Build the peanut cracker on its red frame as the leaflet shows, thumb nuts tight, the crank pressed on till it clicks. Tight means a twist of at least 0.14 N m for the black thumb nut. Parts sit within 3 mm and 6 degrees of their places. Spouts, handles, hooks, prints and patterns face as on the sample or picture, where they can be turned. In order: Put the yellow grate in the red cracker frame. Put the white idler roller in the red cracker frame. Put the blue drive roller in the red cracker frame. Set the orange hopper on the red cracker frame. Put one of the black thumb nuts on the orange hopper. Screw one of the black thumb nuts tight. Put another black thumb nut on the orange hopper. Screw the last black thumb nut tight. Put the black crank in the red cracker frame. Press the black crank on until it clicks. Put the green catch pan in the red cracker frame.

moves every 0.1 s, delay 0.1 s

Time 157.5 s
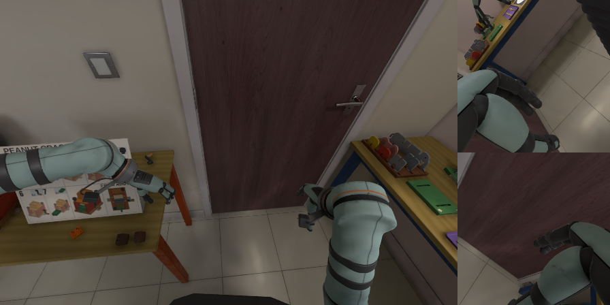C545 R550612308500600497503503600081t513490603i518589604m503590605e559627246 L449615317500600500400500498036t513485605i518437605m503436605e375552271 E502540

L501498499 B537450506
B539447506
B540445507
B540445507
B540445507
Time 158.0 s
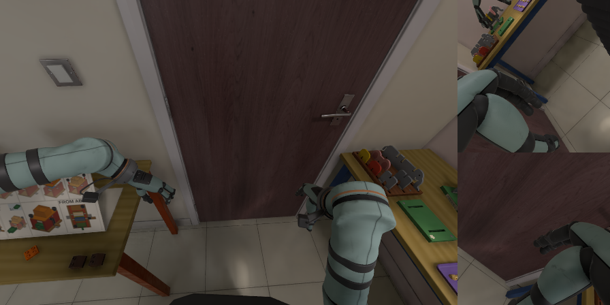C545 R550612308500600497503503600081t513490603i518589604m503590605e558627246 L449615317500600500400500498036t513485605i518437605m503436605e374552271 E502540

B539447507
B538449506
B535452506
B532456505
B528462505
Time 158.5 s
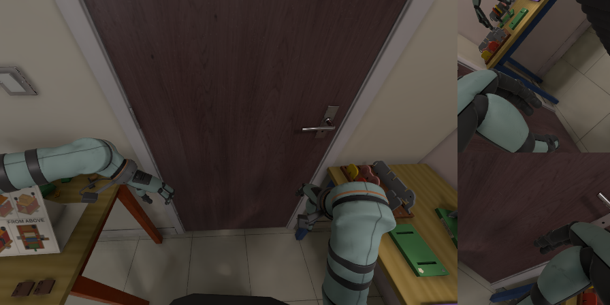C545 R550612308500600497503503600081t513490603i518589604m503590605e557627245 L448615316500600500400500498036t513485605i518437605m503436605e373552270 E502540

B524467504
B519474503
B514480502
B509487502
hold
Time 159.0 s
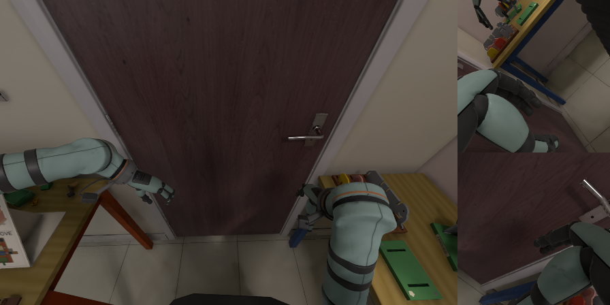C545 R549612308500600497503503600081t513490603i518589604m503590605e556627244 L448615316500600500400500498036t513485605i518437605m503436605e372552269 E502540

hold
hold
hold
hold
hold
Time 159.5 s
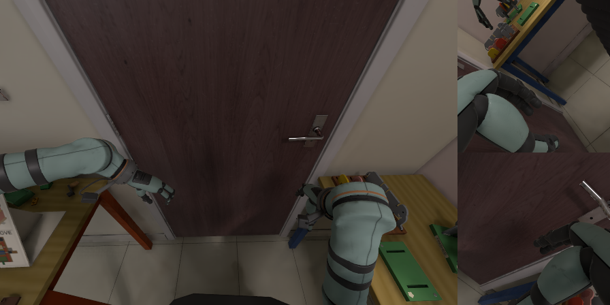C545 R550611308500600497503503600081t513490603i518589604m503590605e558627246 L449615317500600500400500498036t513485604i518437605m503436605e375552271 E502540

hold
hold
hold
E507500
E528501
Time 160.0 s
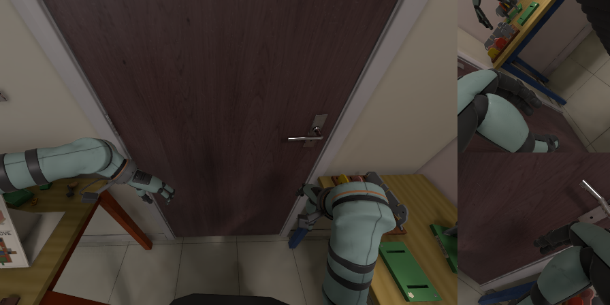C545 R550612308500600497503503600081t513490603i518589604m503590605e558627246 L449615317500600500400500498036t513485605i518437605m503436605e374552271 E502540

E560502
E592503
E613504
E616504
E601503
